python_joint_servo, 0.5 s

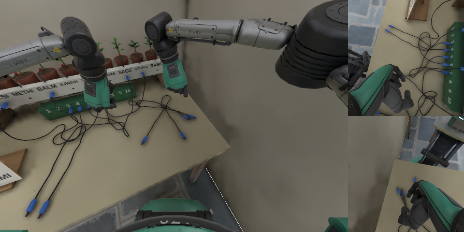R joints 109 8 -101 70 -82 102 60, 545 -42 192, 56 -25 -79, -83 -17 -54, 15, tips 18 26 106, 17 68 108, 7 44 74, -10 40 66, -22 39 59. L joints 95 59 -79 119 -97 104 37, 466 232 196, 64 -7 -77, 69 -40 61, 14, tips 17 -27 106, 17 -68 107, 7 -44 74, -10 -40 66, -21 -39 60. Torso joints 242. Base. Head 0 43. Camera 137 0 489, 64 0 -77, 0 -100 0
right.servo_j([1.905, 0.133, -1.762, 1.216, -1.432, 1.786, 1.051])
right.gripper.move(0.015)
right.move_thumb(0.018, 0.026, 0.106)
right.move_index(0.017, 0.068, 0.108)
right.move_middle(0.007, 0.044, 0.074)
right.move_ring(-0.010, 0.040, 0.066)
right.move_little(-0.022, 0.039, 0.059)
left.servo_j([1.657, 1.032, -1.387, 2.081, -1.699, 1.820, 0.653])
left.gripper.move(0.014)
left.move_thumb(0.017, -0.027, 0.106)
left.move_index(0.017, -0.068, 0.107)
left.move_middle(0.007, -0.044, 0.074)
left.move_ring(-0.010, -0.040, 0.066)
left.move_little(-0.021, -0.039, 0.060)
torso.move(0.242)
base.move(0.000, 0.000, 0.000)
head.move(0.001, 0.750)

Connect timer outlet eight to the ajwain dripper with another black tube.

right.servo_j([1.817, 0.132, -1.743, 1.178, -1.307, 1.803, 1.357])
right.move_thumb(0.017, 0.025, 0.106)
right.move_middle(0.007, 0.044, 0.073)
left.servo_j([1.594, 1.053, -1.393, 2.143, -1.646, 1.818, 0.989])
left.move_thumb(0.017, -0.026, 0.106)
left.move_middle(0.007, -0.044, 0.075)
